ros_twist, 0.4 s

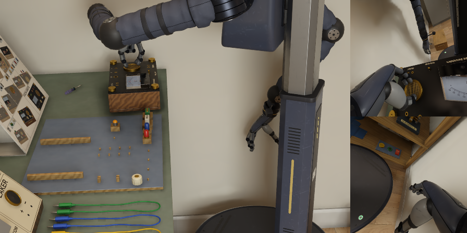R 70 -265 533, -33 -3 -94, 94 7 -33, 96, tips 15 -12 123, 21 106 124, 4 106 125, -13 107 122, -28 104 102. L 505 -14 921, 0 0 -100, 56 83 0, 31, tips 16 -24 124, 23 -70 125, 6 -71 124, -10 -40 65, -21 -39 59. Base. Camera -462 1712 1658, 38 -82 -44, -91 -41 -4

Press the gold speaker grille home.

right_twist: {linear: {x: 0.000, y: 0.000, z: 0.000}, angular: {x: 0.00, y: 0.00, z: 0.00}}
right_gripper: {position: 0.096}
right_thumb: {thumb_x: 0.000, thumb_y: 0.000, thumb_z: 0.000}
right_index: {index_x: 0.000, index_y: 0.000, index_z: 0.000}
right_middle: {middle_x: 0.000, middle_y: 0.000, middle_z: 0.000}
right_ring: {ring_x: 0.000, ring_y: 0.000, ring_z: 0.000}
right_little: {little_x: 0.000, little_y: 0.000, little_z: 0.000}
left_twist: {linear: {x: 0.000, y: 0.001, z: -0.015}, angular: {x: 0.00, y: 0.00, z: 0.00}}
left_gripper: {position: 0.035}
left_thumb: {thumb_x: -0.001, thumb_y: 0.010, thumb_z: 0.003}
left_index: {index_x: 0.001, index_y: -0.006, index_z: 0.001}
left_middle: {middle_x: 0.001, middle_y: -0.005, middle_z: 0.003}
left_ring: {ring_x: -0.002, ring_y: 0.000, ring_z: 0.002}
left_little: {little_x: 0.000, little_y: 0.000, little_z: 0.000}
cmd_vel: {linear: {x: 0.000, y: 0.000}, angular: {z: 0.000}}
